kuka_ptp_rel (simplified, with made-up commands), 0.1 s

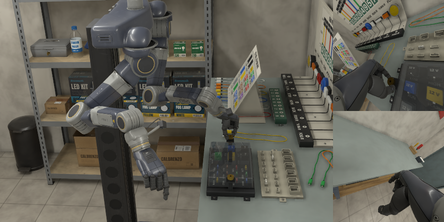R joints -30 -52 91 113 51 -68 6, 175 -567 183, 0 0 -100, 67 -74 -1, 50, tips 15 2 124, 15 91 126, 6 43 74, -10 40 66, -21 39 59. L joints -88 25 51 84 -56 -92 76, 401 -10 77, 0 0 -100, -72 -69 0, 10, tips 16 -28 125, 15 -62 126, 7 -44 66, -10 -42 59, -21 -41 53. Torso joints 730. Base. Camera 406 -1758 1035, -14 89 -43, 99 13 -5

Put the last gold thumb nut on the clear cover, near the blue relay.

R: GRIP(50.8)
L: PTP_REL {A1 -0.29, A2 -0.73, A3 -0.13, A4 0.75, A5 0.72, A6 0.47, A7 -1.15}
L: GRIP(0.0)
